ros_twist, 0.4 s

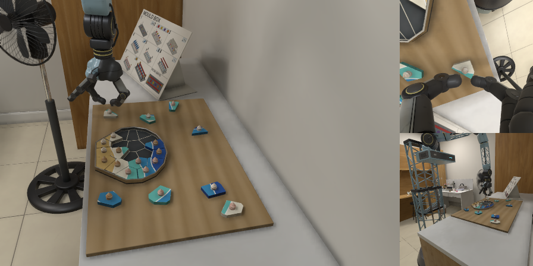R 493 416 61, -1 2 -100, -85 53 2, 17, tips 0 -21 158, 30 125 157, 0 19 160, -30 125 157. Base. Camera 441 -645 615, 30 78 -54, 94 -32 6

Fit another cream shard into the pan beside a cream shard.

twist: {linear: {x: 0.001, y: -0.003, z: -0.040}, angular: {x: 0.00, y: 0.00, z: 0.00}}
gripper: {position: 0.017}
thumb: {thumb_x: 0.000, thumb_y: 0.000, thumb_z: 0.000}
index: {index_x: 0.000, index_y: 0.000, index_z: 0.000}
middle: {middle_x: 0.000, middle_y: 0.000, middle_z: 0.000}
ring: {ring_x: 0.000, ring_y: 0.000, ring_z: 0.000}
cmd_vel: {linear: {x: 0.000, y: 0.000}, angular: {z: 0.000}}
